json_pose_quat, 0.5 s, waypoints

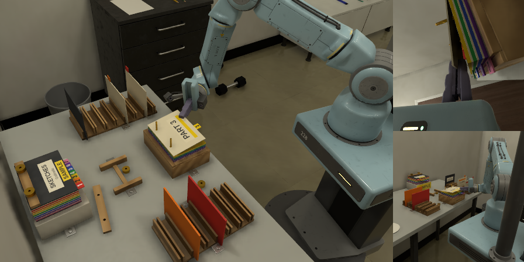R 510 -220 850, 70 71 -11, -13 -2 -99, 1. Base. Camera 806 508 1507, -32 -67 -67, -92 39 5
{"arm": {"position": [0.510, -0.220, 0.850], "rotation": [0.626, -0.678, 0.310, -0.228], "gripper": 0.001}, "base": [0.000, 0.000, 0.000]}

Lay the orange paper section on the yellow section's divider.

{"arm": {"position": [0.506, -0.220, 0.850], "rotation": [0.627, -0.678, 0.310, -0.227], "gripper": 0.019}}
